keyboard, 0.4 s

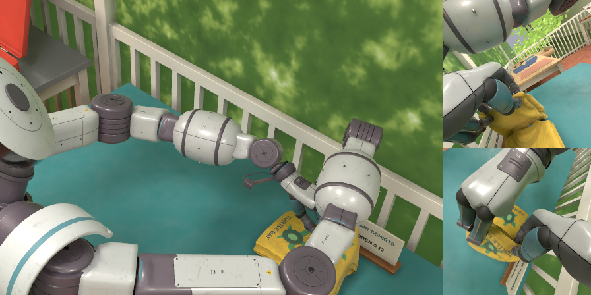R 407 1215 1141, 38 87 -32, -66 49 56, 2, tips 23 48 152, 29 71 154, 6 70 153. L 333 1214 1060, 37 88 -31, -67 48 57, 2, tips 22 -50 151, 30 -73 154, 6 -72 153. Base. Camera 1414, 4 66 75, 100 -6 0

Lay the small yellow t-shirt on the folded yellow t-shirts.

R> a20 f3 w17 k1 l1 x2 L> a20 f4 w16 k1 l1 x2
